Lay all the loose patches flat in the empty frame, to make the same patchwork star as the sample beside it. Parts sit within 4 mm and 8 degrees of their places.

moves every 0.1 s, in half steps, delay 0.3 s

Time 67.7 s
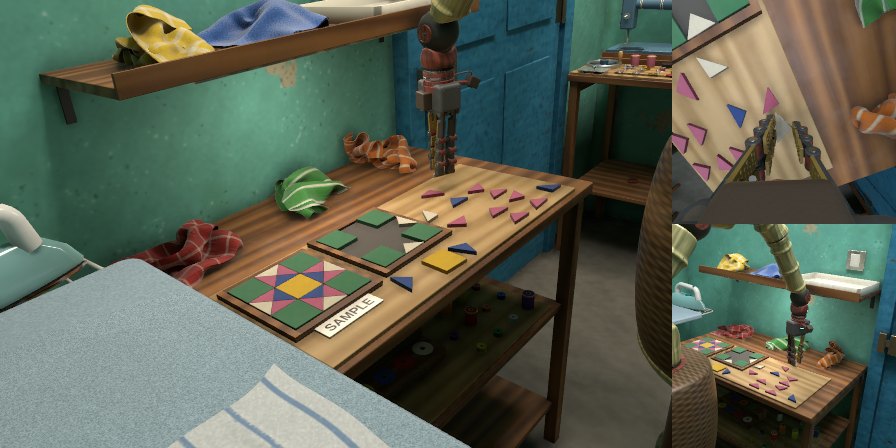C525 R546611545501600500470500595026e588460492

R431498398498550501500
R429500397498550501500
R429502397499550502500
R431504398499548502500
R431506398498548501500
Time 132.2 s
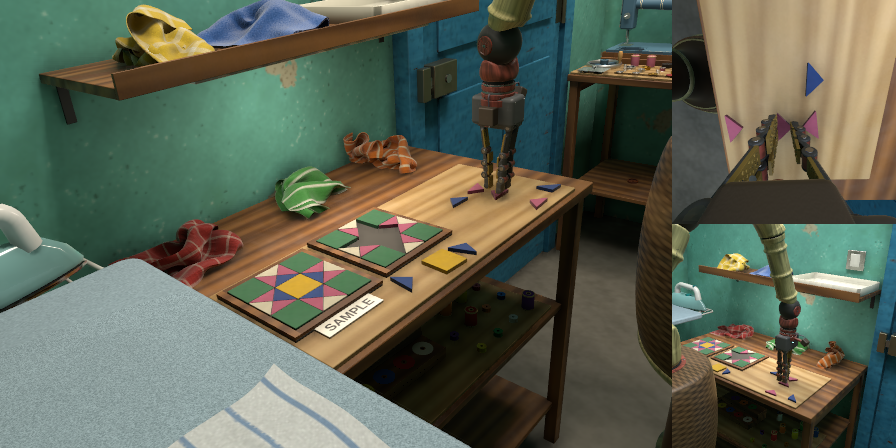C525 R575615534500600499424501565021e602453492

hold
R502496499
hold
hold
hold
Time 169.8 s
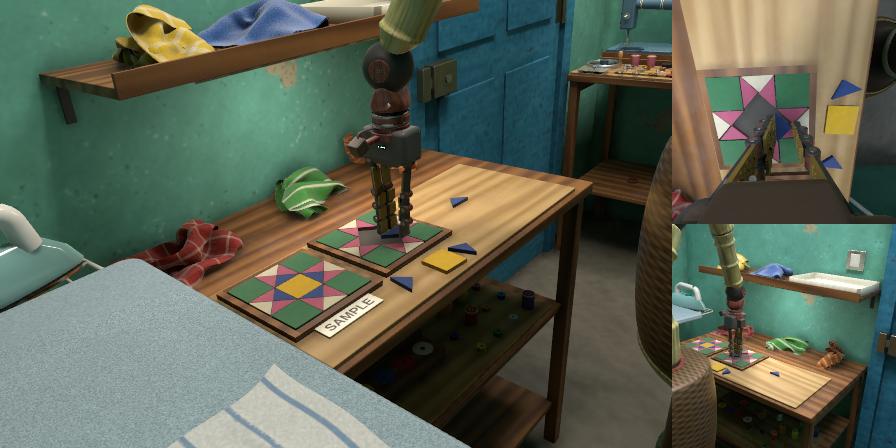C525 R520615487500600499572499430026e571457463

R507500496
R507498496
hold
hold
hold
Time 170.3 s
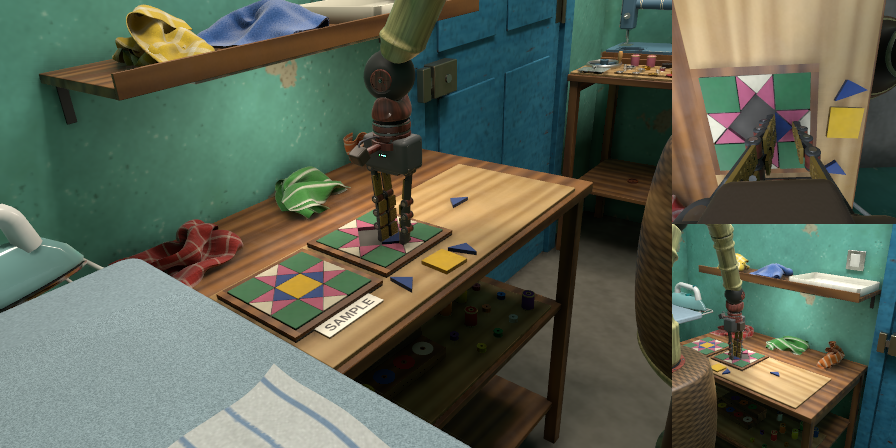C525 R520617487500600500572500430026e571458462

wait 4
R502496501500500500510
R502496501500500500509
hold
R502496499
hold
hold
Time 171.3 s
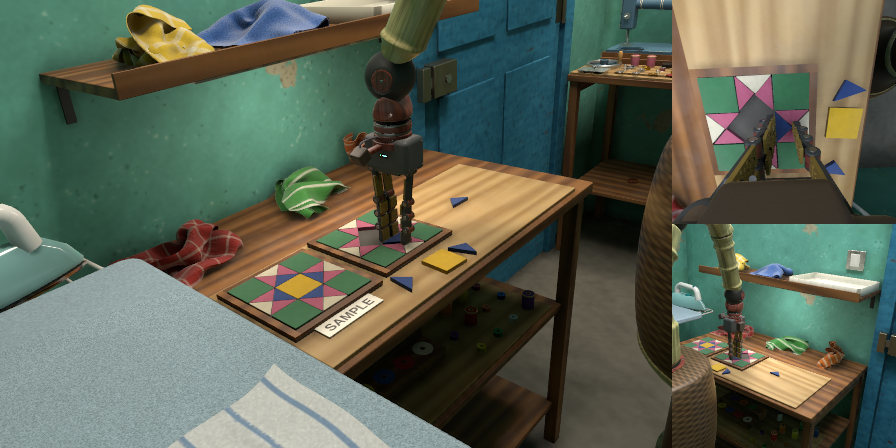C525 R520617487500600500572500430028e571458462

R502490499
R502480501
R502476492500492500500
R504480478500474500500
R504484457500448500500
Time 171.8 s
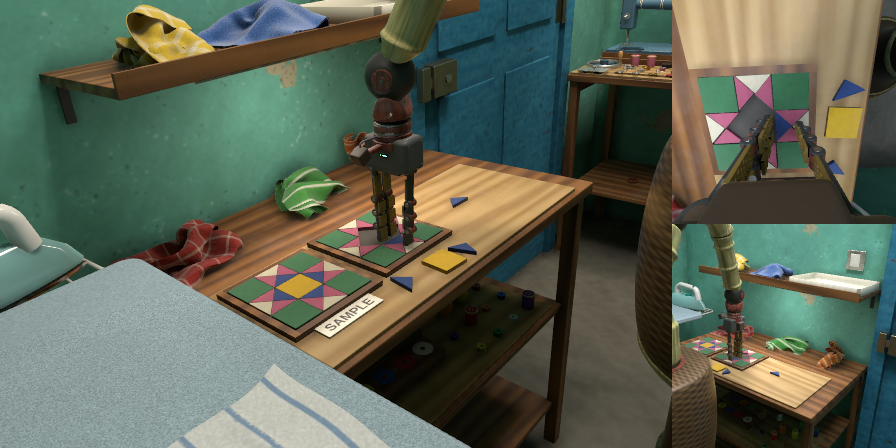C525 R520616487500600500572500430035e571457462

R504484433500418500500
R505486416500398500500
R505490414500392500500
R506498419498398499500
R504504426498406499500
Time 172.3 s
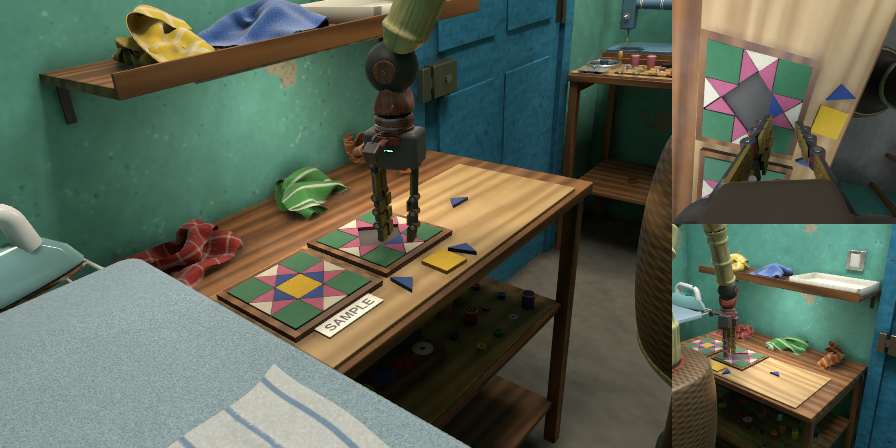C525 R520612475500600500596500472035e572452453

R503508443500426500500
R504506462500452500500
R504502478498474499500
R502498492498490499500
hold
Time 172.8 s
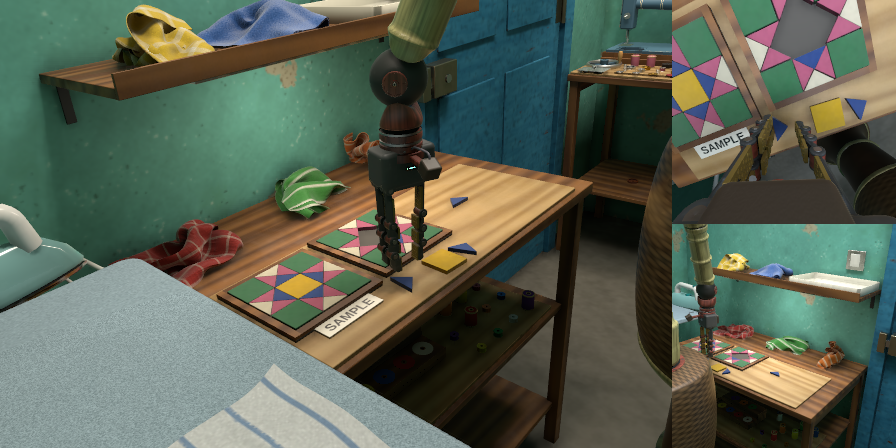C525 R521613456500600501585500553035e571452444

hold
hold
hold
R504508499
R505518497
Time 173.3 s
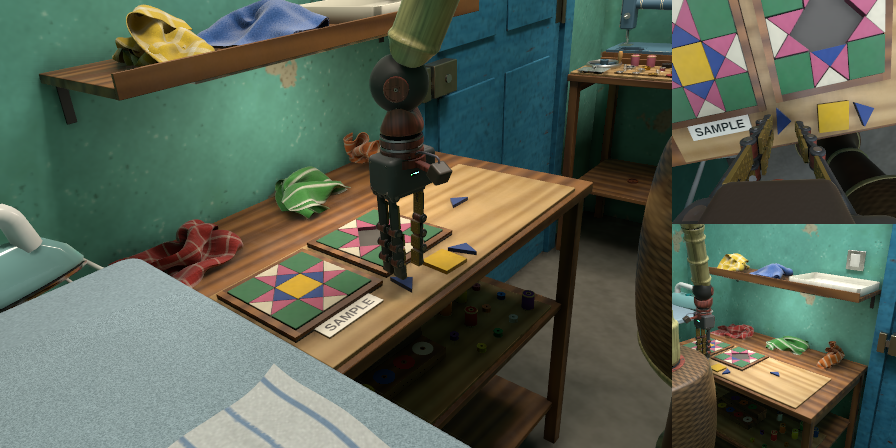C525 R521613455500600500581500559035e571452443

R504520499
R500516500
R502512501
R502508499
hold
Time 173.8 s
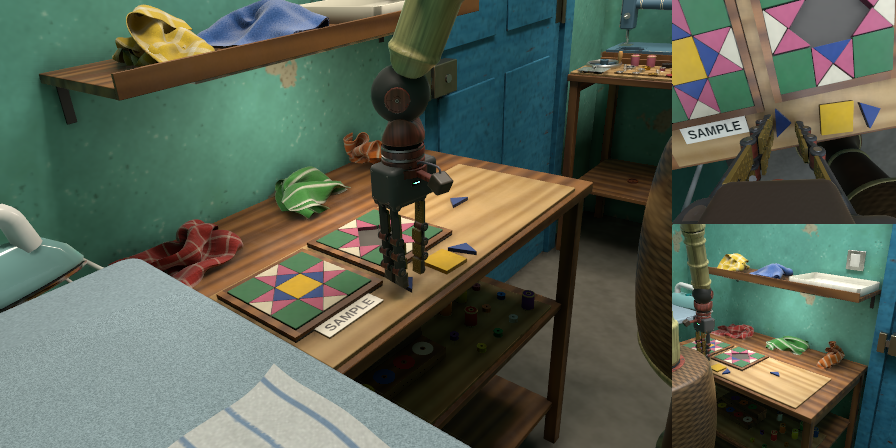C525 R521618454501600500581500559035e568455444

hold
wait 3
R504496501500498500487
hold
hold
hold
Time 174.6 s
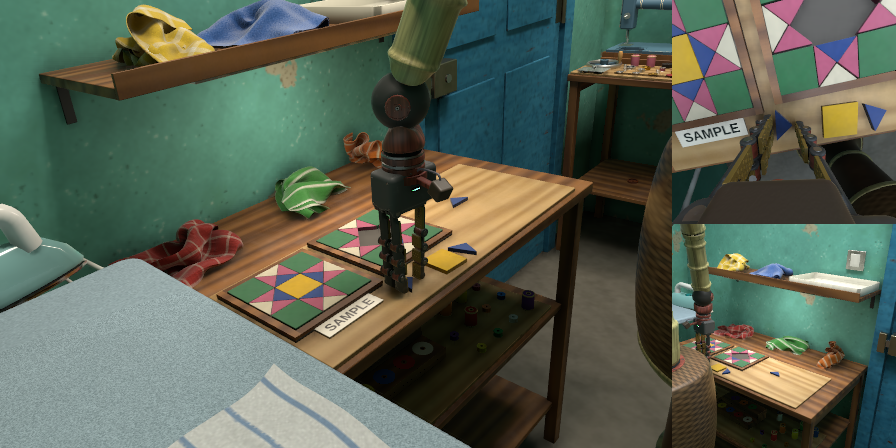C525 R521620454501600500580500559035e568456444

hold
hold
hold
hold
R502492499499500502494
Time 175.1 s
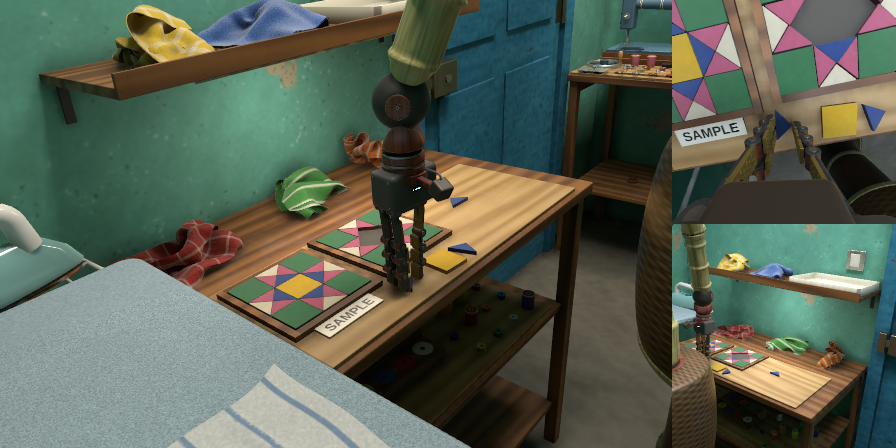C525 R521619454501600500580500560026e568456444

R502480499
R501470511500500500500
R502468532500498500500
R499468562500494500500
R498470597500490500500
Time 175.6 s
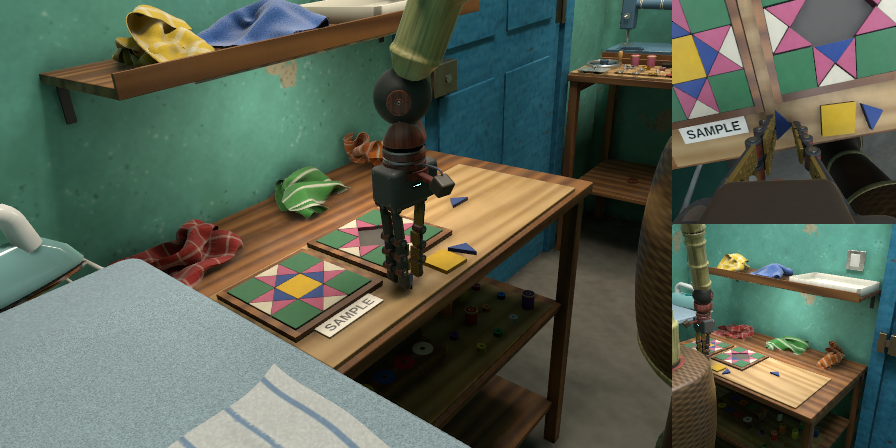C525 R521616455500600500580500560026e570454444

R498480618501488498500
R499490624502488499500
R496498617502488501500
R500504606502488501500
R500506583502490501500
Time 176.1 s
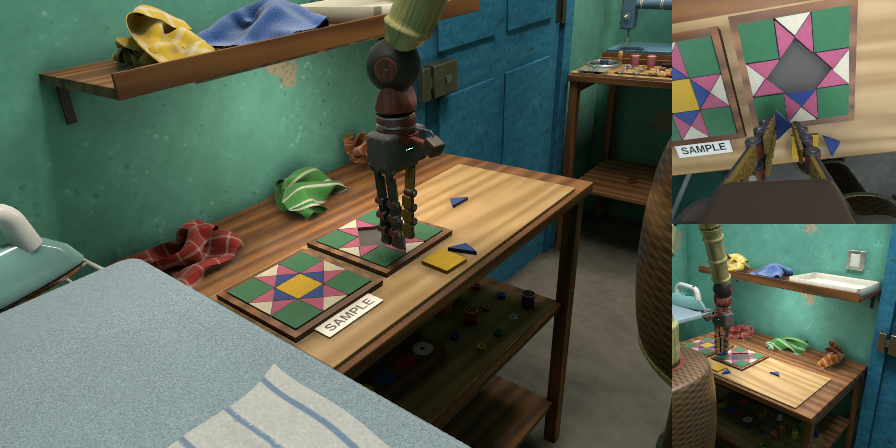C525 R520611481500600499575501567026e573453458

R500504554504494501500
R503502528
R502498509502498501500
R502498501
hold
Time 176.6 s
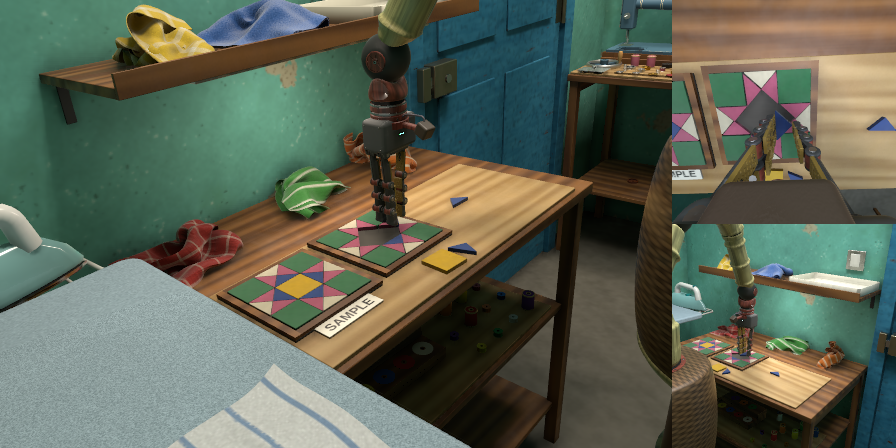C525 R520613501500600500570500572026e574458469

hold
hold
R502504499
R502510499500502500500
R502514499
R502512501
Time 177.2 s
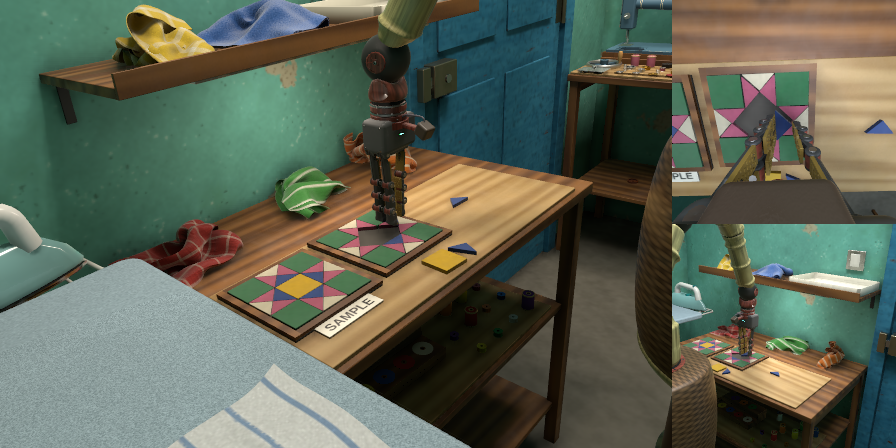C525 R520613501500600500569500572026e573459469

R504508501
R504504501
R506500502
R510498503
hold
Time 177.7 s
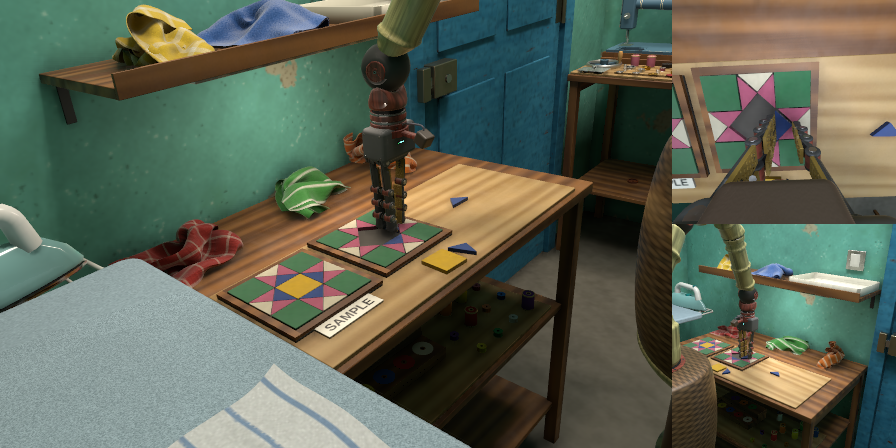C525 R520617501500600500570500572026e572461470

hold
R500496500
hold
hold
hold
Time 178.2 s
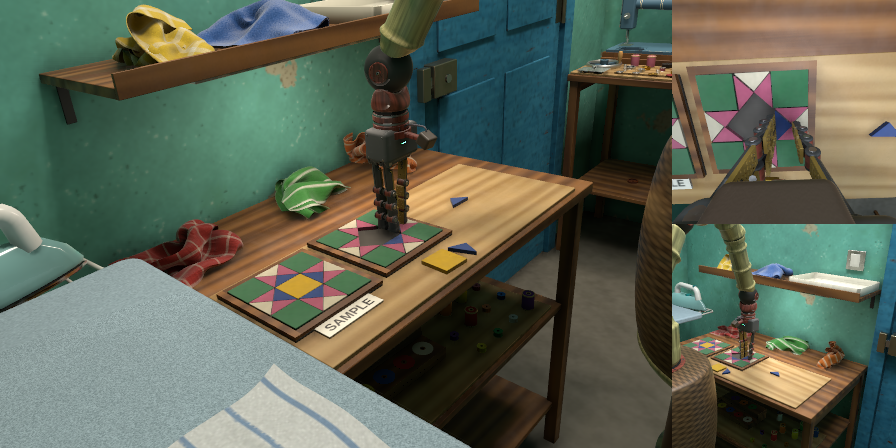C525 R521617501500600500570500572026e572461471

hold
R504496499500500500510
R502496499500500500506
hold
hold
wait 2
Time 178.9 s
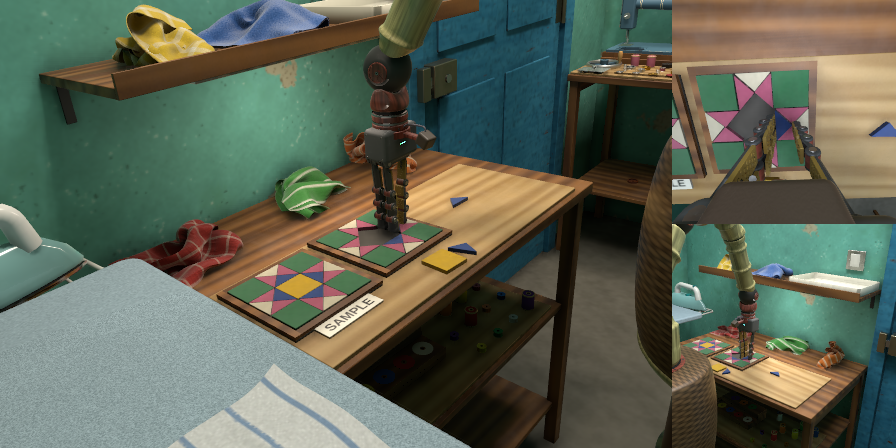C525 R520617501500600500570500572031e572461470

R504492501
R504482501
R510476494500498500500
R521478485500494500500
R542482470500488500500
R563484453500482500500
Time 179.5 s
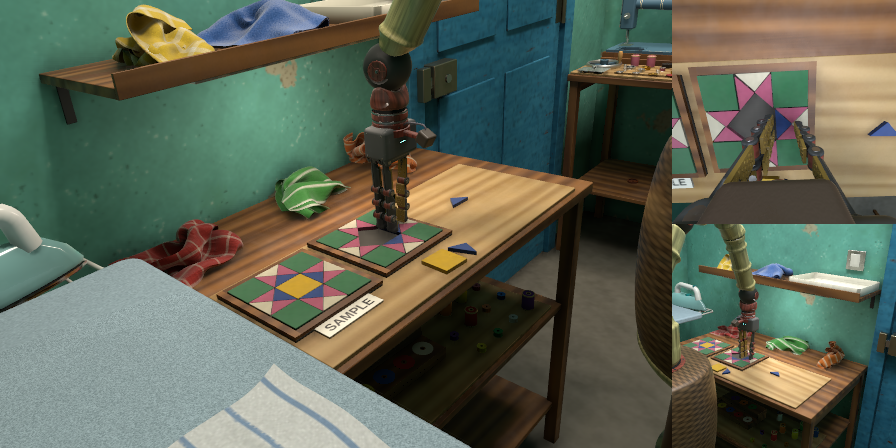C525 R521615501500600500570500572032e573459470

R576486442499478502500
R581492440500476500500
R578498445500478500500
R568504450498480499500
R554508461499484498500
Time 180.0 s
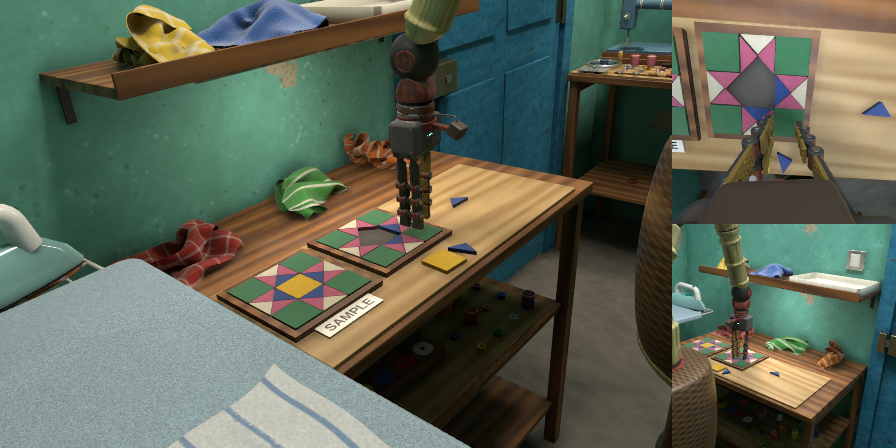C525 R535612490499600500558500581032e581450463

R538506475501490498500
R523502486500496500500
R510498494498498499500
hold
R500498500500500500500
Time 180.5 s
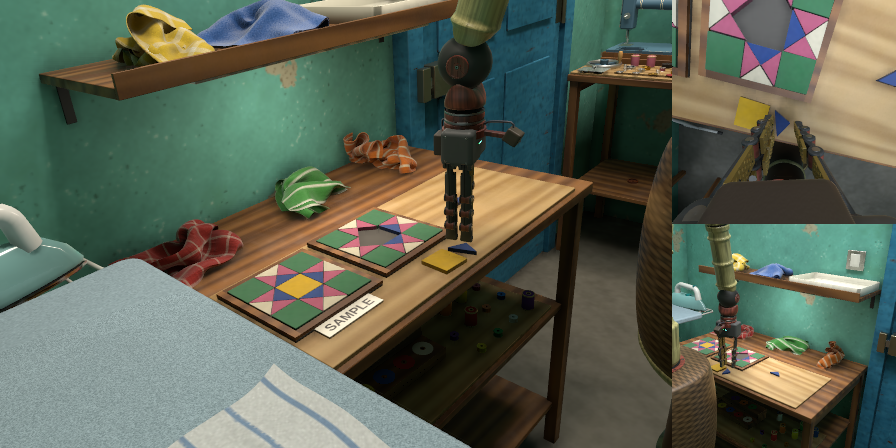C525 R549613479500600500545500589032e585447460

hold
hold
hold
R504506501
R504516501
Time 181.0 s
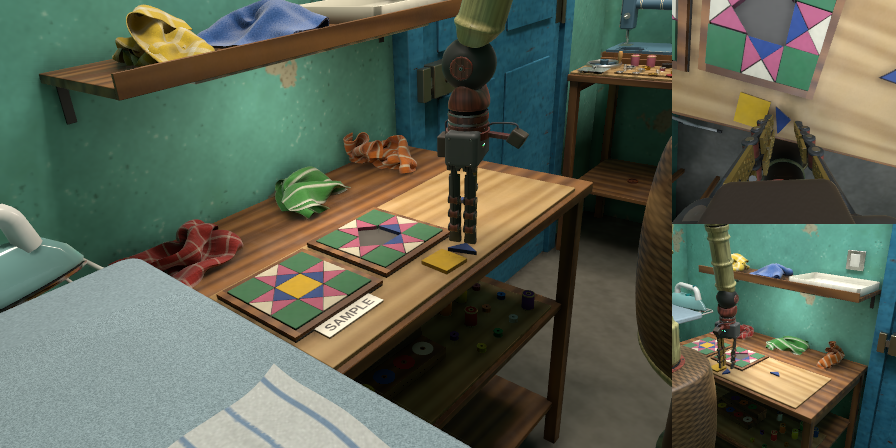C525 R550614479500600500545500589032e585447460

R502520499
R501518498
R502512501
R502508501
hold
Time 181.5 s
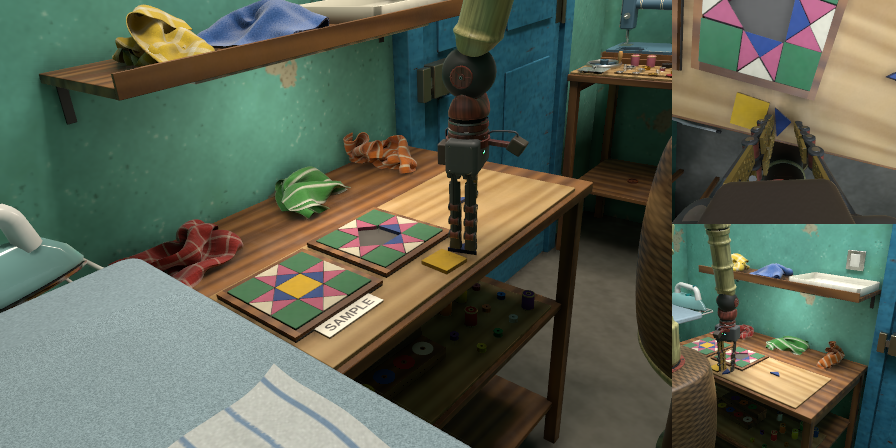C525 R550618479500600500545500589032e582450461

hold
hold
hold
hold
R504496499500500500490
hold
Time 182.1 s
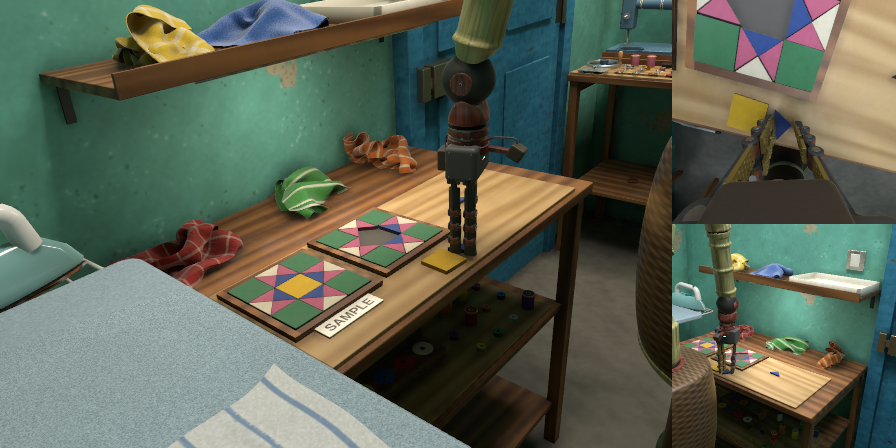C525 R550620479500600500545500589032e581452462

hold
hold
hold
hold
hold
hold
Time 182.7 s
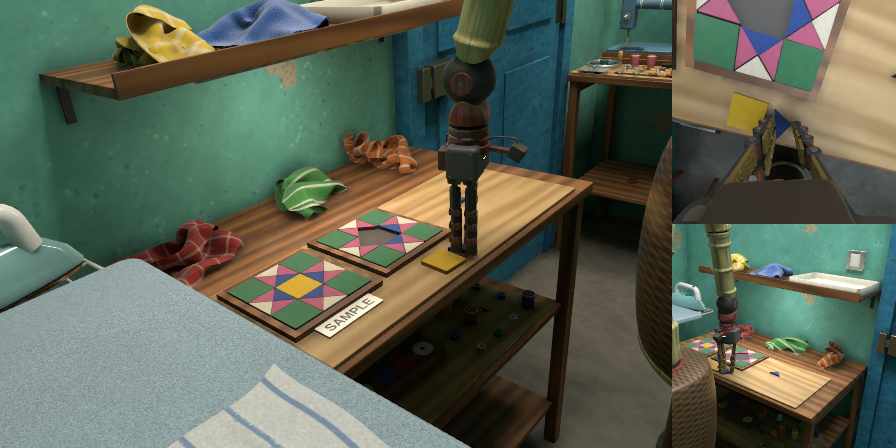C525 R550619479500600500545500589027e582451462

R502492501500500500494
R502482501
R495472505500494500500
R480468511500482500500
R457468521500464500500
R432470535500442500500
R417478543500428500500
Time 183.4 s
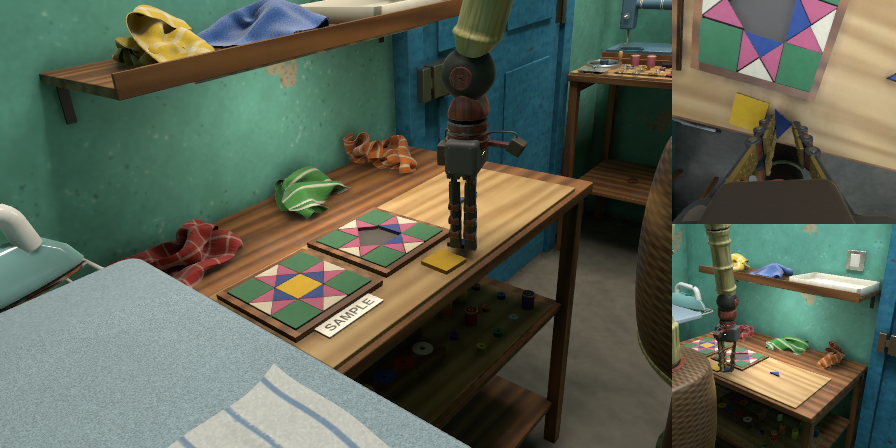C525 R549616480500600500542500591026e583449461

R412486546499426502500
R413492544499426502500
R415496545501424502500
R417502543501428502500
R425506539501434502500
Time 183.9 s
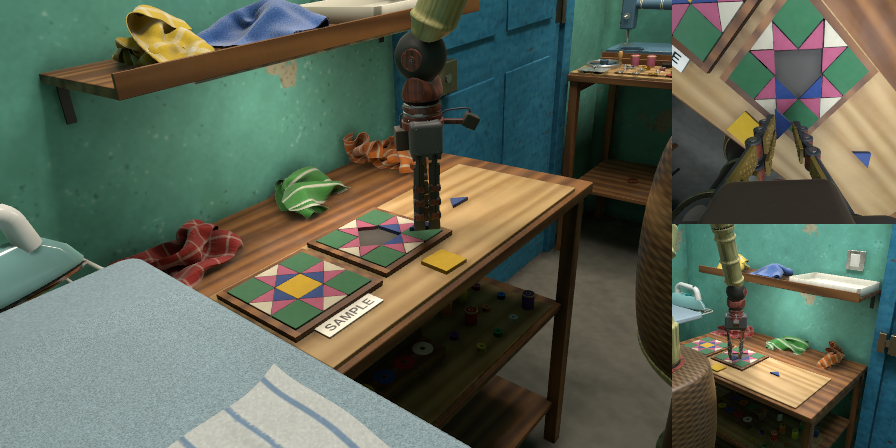C525 R528611490501600499484501599026e576453464

R442506530501448502500
R464504519501466502500
R483500510501482502500
hold
R502496501
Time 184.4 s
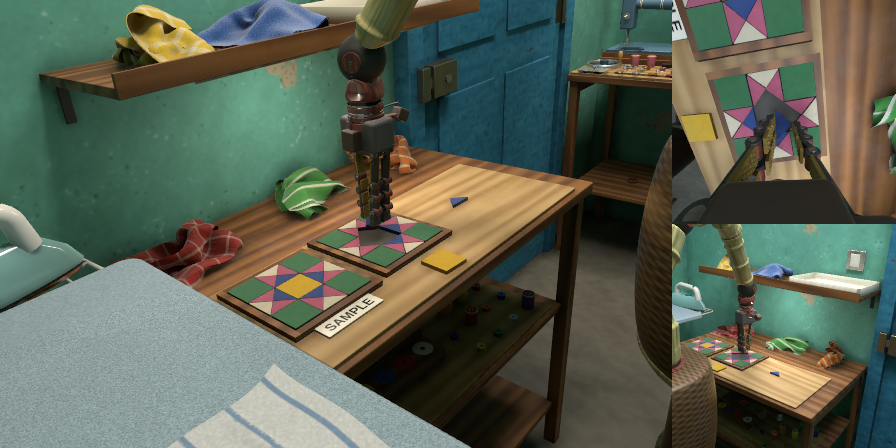C525 R508613501501600499432502573026e568463469

R504498499500500500500
R502498501
hold
hold
hold
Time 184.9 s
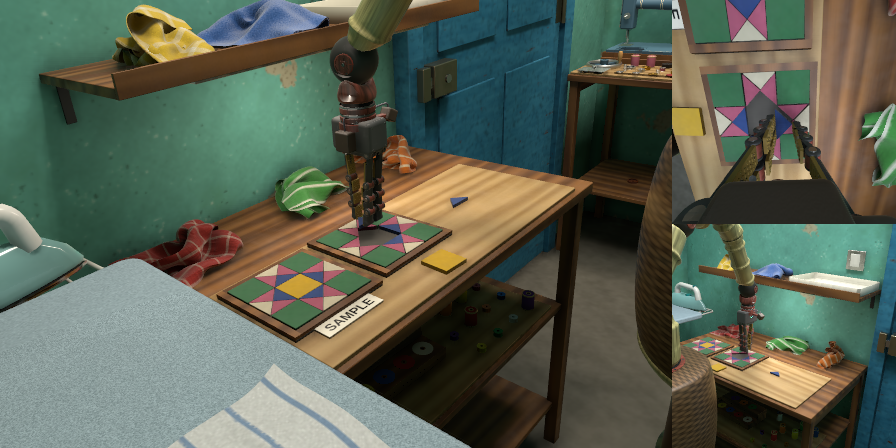C525 R507613502500600499428501569026e567464469

R504502499
R504510501
R504514501
R502512501
R502508501
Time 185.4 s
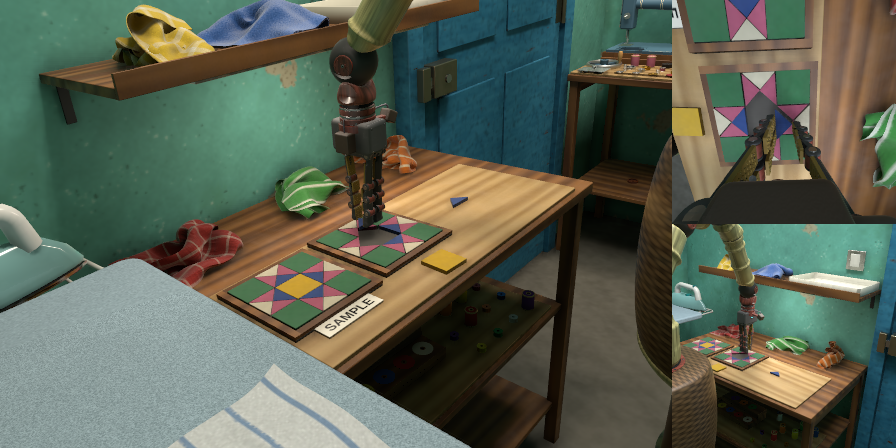C525 R507614502501600499428501569026e567465469

R500504500
R498500501
R497498503
R499496504
R502496501
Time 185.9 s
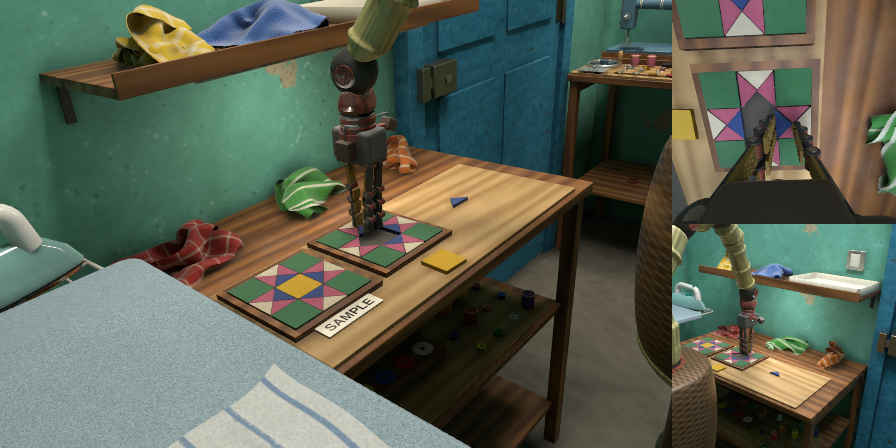C525 R506617502500600499428501569026e566467470

hold
hold
hold
hold
hold
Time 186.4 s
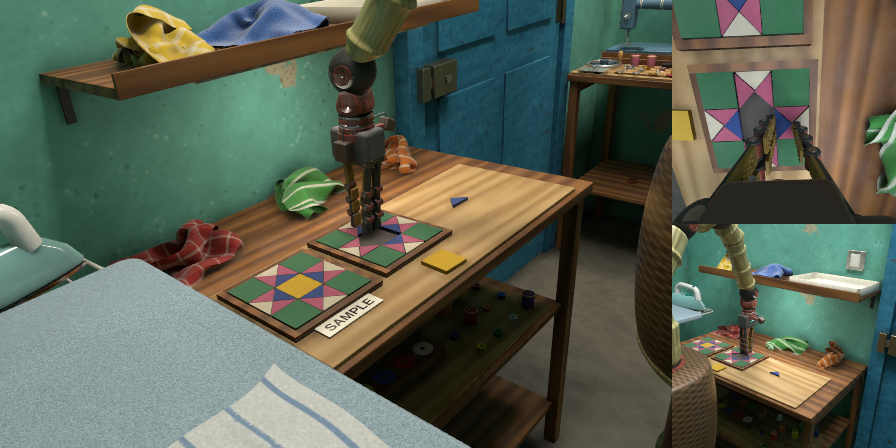C525 R506617502500600499428501569026e566467470

R502496501500502500510
R502496499500502500509
hold
hold
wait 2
R502490501
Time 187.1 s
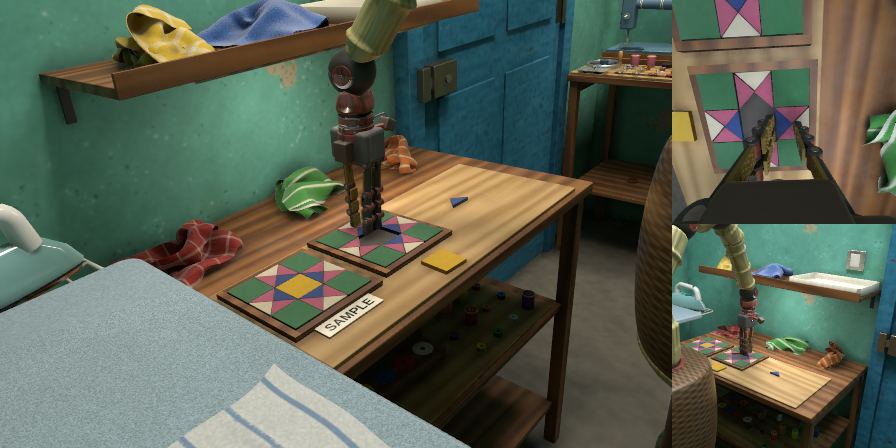C525 R506617502501600499429501570035e566467470

R502480501
R511476505
R529480514
R554484530
R580482547
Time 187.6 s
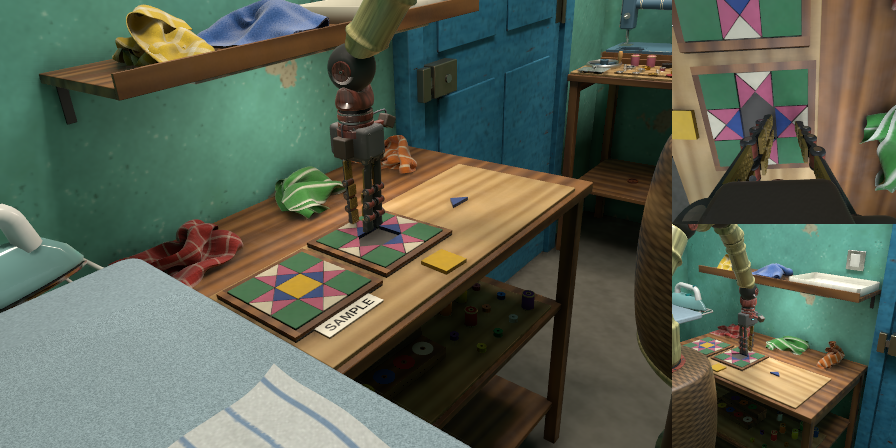C525 R506615503500600499429501570035e567465470

R597484556500502500500
R602488558
R602494558500502500500
R602498558
R599504555501502498500
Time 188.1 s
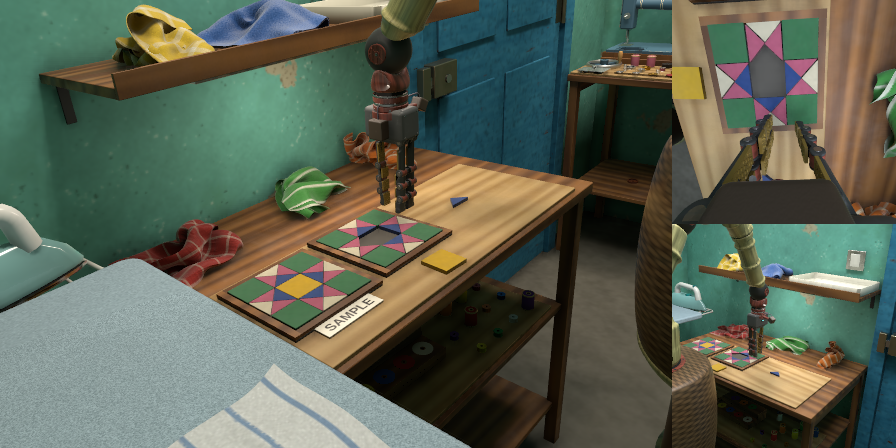C525 R527611515500600499429501571035e579458477

R588506549
R570506540
R547506525
R525504513
hold
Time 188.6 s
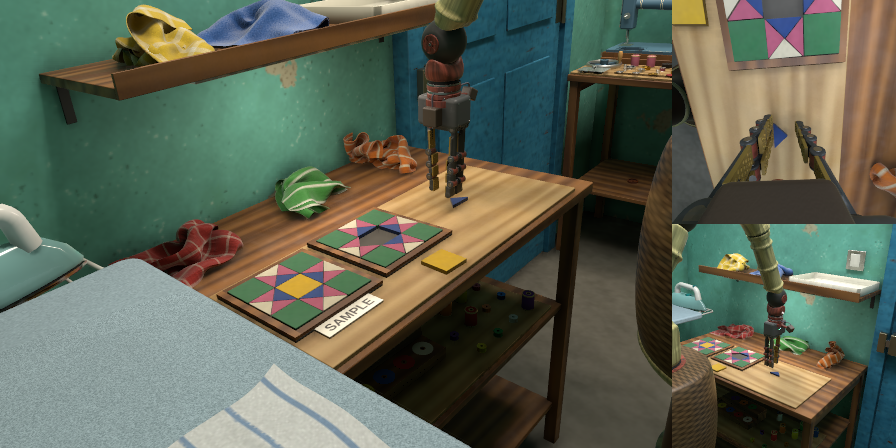C525 R551613528499600499430501572035e591456486

hold
R502496501
hold
hold
hold
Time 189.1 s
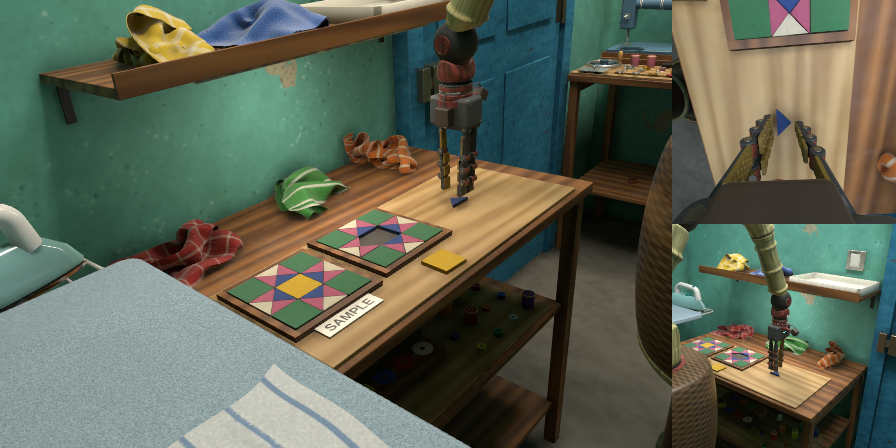C525 R554614530500600499430501572035e592456488

R502506499500502500500
R502516499
R502520499
R502518501
R502514499
R502508499
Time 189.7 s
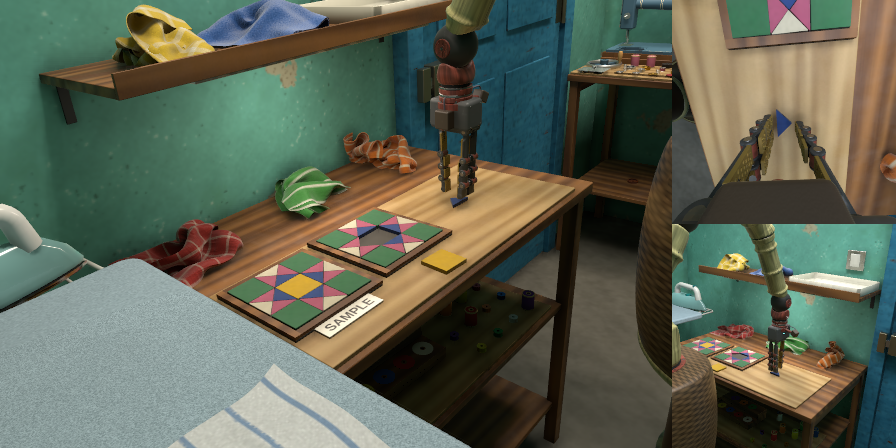C525 R555616530500600499431501572035e591458489

hold
hold
hold
hold
hold
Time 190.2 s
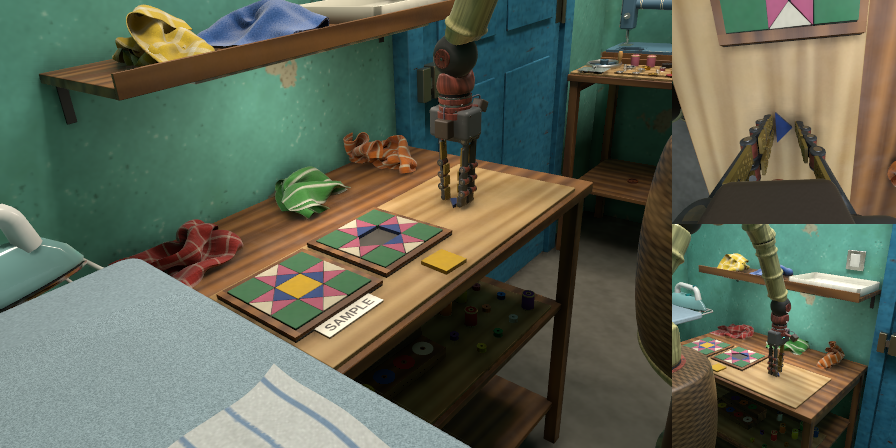C525 R554620530500600499431501572035e591460490

R502498501500500500487
hold
hold
hold
hold
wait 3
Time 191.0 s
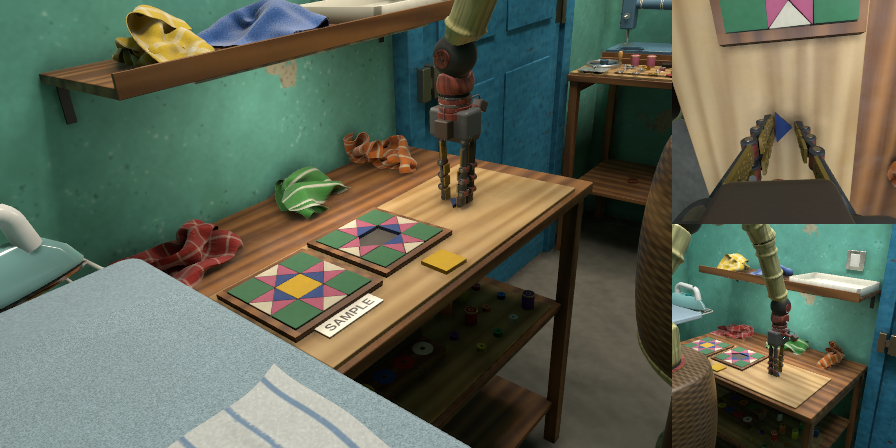C525 R554620530500600499431501572028e590460490

R502490499500500500494
R502480499
R496472493500492500500
R484468481500480500500
R463468463500462500500
R437470441500440500500
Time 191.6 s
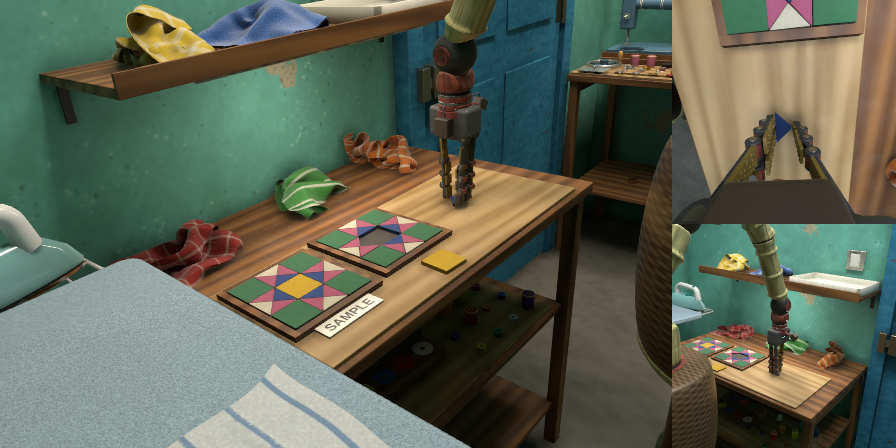C525 R554617530500600499430501572026e591458488

R424476429500426500500
R421482426499422502500
R423488427498424501500
R425494427498424501500
R423500427498422501500
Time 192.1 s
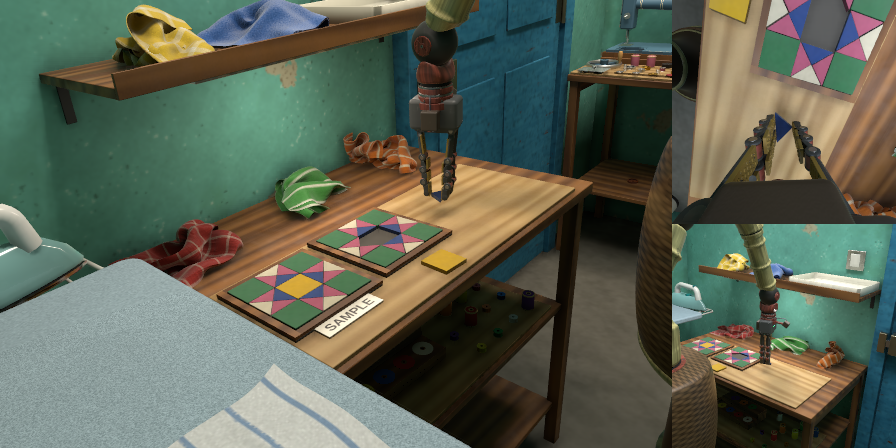C525 R539610517501600500404501529026e583454477

R423504427498422501500
R426506430499426502500
R433508436499434502500
R448506448499448502500
R468504466498464501500
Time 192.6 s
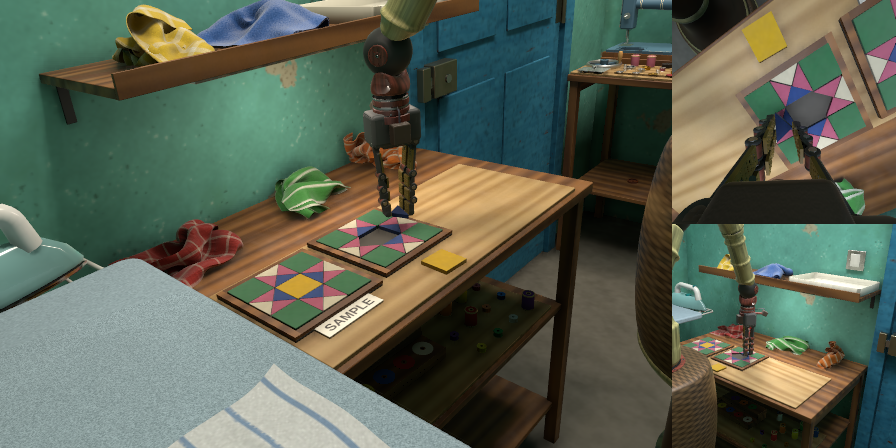C525 R517611497501600500410501457026e571458465

R483500485498480501500
R497498495499494502500
hold
hold
hold
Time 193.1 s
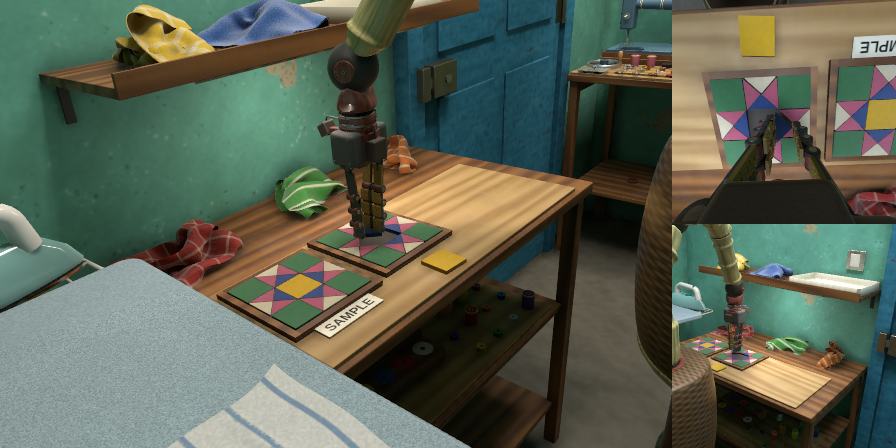C525 R506613487501600499431500428026e567461461

R502496501
hold
hold
hold
R502504501
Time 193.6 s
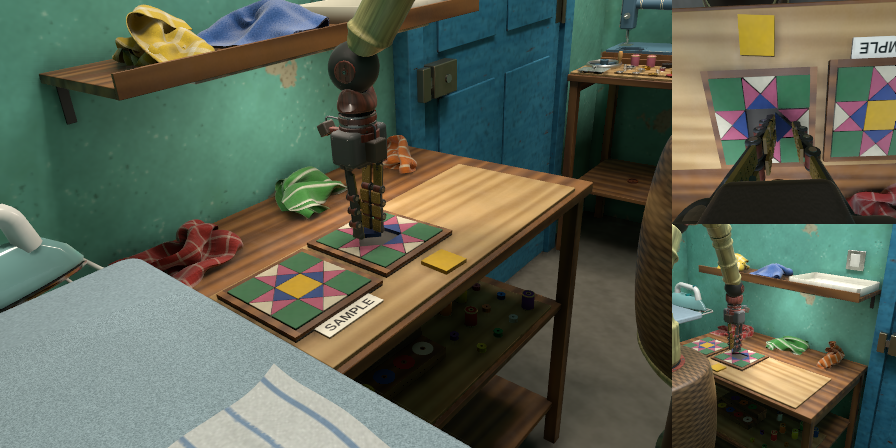C525 R506613487501600500431500428026e567461461

R502512501
R502514501
R500510500
R502508499
R502506499
R499502496
